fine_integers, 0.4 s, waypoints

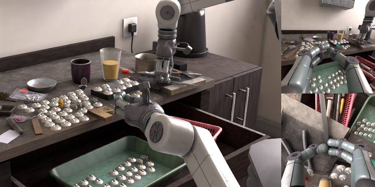R 385 -595 28, 0 1 -100, 31 95 1, 0, tips 0 -9 129, 12 7 131, -12 7 130. L 497 -233 105, 44 -90 -2, -90 -44 0, 0, tips 0 5 145, 12 -5 146, -12 -4 146. Camera 441 863 540, 2 -93 -36, -100 -3 2
38541,-59544,2809,-4881,-31026,-97,0,0,-941,12918,1152,708,13072,-1151,689,13010,49662,-23343,10540,15557,-9638,15271,0,0,543,14514,1151,-490,14625,-1152,-383,14593

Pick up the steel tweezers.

38349,-59428,2403,-4867,-31025,-100,0,0,-752,12729,1151,605,13074,-1151,500,12872,49690,-23422,10498,15560,-9642,15270,0,0,338,14428,1151,-445,14530,-1152,-271,14520
